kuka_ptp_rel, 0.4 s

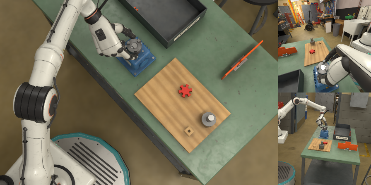R joints -27 40 72 -81 120 138, 676 86 131, 44 -40 -80, -69 -72 -2, 37, tips 22 26 177, 21 105 178, 9 64 89, -15 61 80, -31 60 73. Torso joints 411. Camera 330 -216 1311, 18 14 -97, 61 -79 0

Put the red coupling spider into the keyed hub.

PTP_REL {A1 -0.50, A2 -4.81, A3 4.65, A4 0.74, A5 -3.39, A6 0.72}
GRIP(42.9)
SET_thumb({thumb_x 0.0, thumb_y -3.7, thumb_z 0.0})
SET_index({index_x 0.0, index_y 5.2, index_z 0.0})
SET_middle({middle_x 0.0, middle_y -3.2, middle_z 12.1})
SET_ring({ring_x 0.6, ring_y -2.9, ring_z 8.8})
SET_little({little_x -0.3, little_y -3.2, little_z 6.8})
